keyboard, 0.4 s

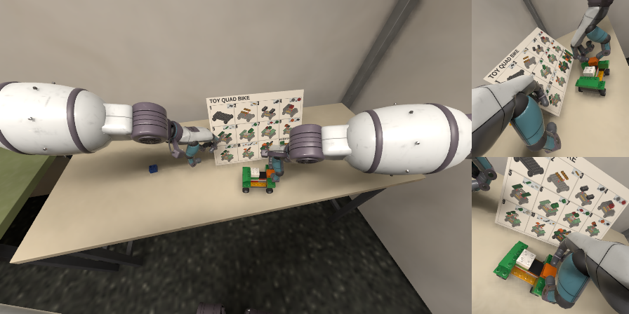R 145 524 345, -6 98 -19, 3 19 98, 13, tips 24 34 134, 26 80 136, 9 55 80. L -119 471 386, 1 100 2, -66 2 -75, 26, tips 24 -26 134, 25 -90 135, 9 -54 93. Base. Head 6 51. Camera 606, 0 77 63, 100 0 0

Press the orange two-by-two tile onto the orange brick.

R> w1 i1 x13
